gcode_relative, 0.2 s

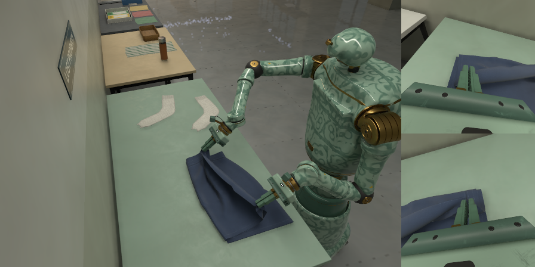R 651 -45 926, 74 18 -65, 24 -97 0, 5. L 476 307 942, 86 21 -47, 23 -97 -1, 3. Base. Camera 720 916 1791, -4 -78 -63, -100 8 -3

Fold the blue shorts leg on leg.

T1 G91 G1 X-4.1 Y-0.5 Z-2.3 A-0.1 B0.2 C0.0 S4.3
T2 G91 G1 X-7.0 Y-2.0 Z-3.6 A0.0 B0.0 C0.0 S0.0
